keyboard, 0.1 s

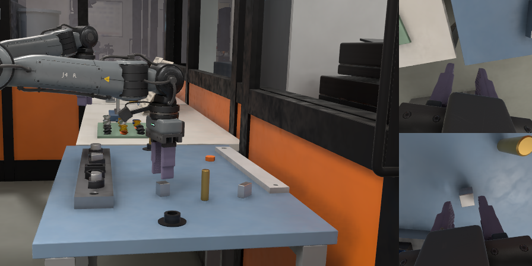R -75 276 1086, 0 100 1, 48 1 -88, 41. L -372 182 1604, 0 100 0, -17 0 -98, 37. Base. Camera 333, 1 17 99, 100 -3 0

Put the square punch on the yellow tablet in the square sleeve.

R> f1
